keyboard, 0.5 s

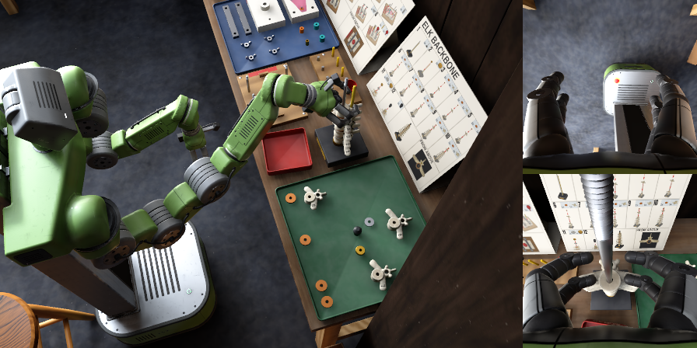R 165 1159 825, 77 60 23, 29 0 -96, 39, tips 18 -28 131, 18 27 130, -18 28 130, -18 -28 130. L -315 1481 877, 0 100 0, 28 0 -96, 126, tips 18 74 147, 18 -74 147, -18 -74 147, -18 74 147. Base. Camera 2196, -6 88 47, 100 7 0

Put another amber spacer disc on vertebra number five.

R> a9 r2 s3 z4
